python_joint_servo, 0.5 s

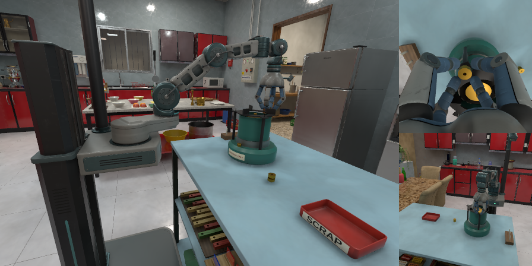R joints -22 30 44 45 7 92 128, 699 -14 237, 0 0 -100, -79 -61 0, 34, tips 0 -27 157, 27 0 157, 0 26 157, -27 0 157. Torso joints 579. Base. Camera 72 -758 374, 33 90 -29, 94 -34 2
arm.servo_j([-0.379, 0.516, 0.762, 0.783, 0.119, 1.601, 2.229])
arm.gripper.move(0.034)
arm.move_thumb(0.000, -0.027, 0.157)
arm.move_index(0.027, 0.000, 0.157)
arm.move_middle(0.000, 0.026, 0.157)
arm.move_ring(-0.027, 0.000, 0.157)
torso.move(0.579)
base.move(0.000, 0.000, 0.000)

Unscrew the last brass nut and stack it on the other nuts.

arm.servo_j([-0.312, 0.405, 0.724, 0.856, 0.243, 1.565, 2.477])
arm.gripper.move(0.020)
arm.move_thumb(0.000, -0.019, 0.157)
arm.move_index(0.018, 0.000, 0.157)
arm.move_middle(0.000, 0.019, 0.157)
arm.move_ring(-0.020, 0.000, 0.157)
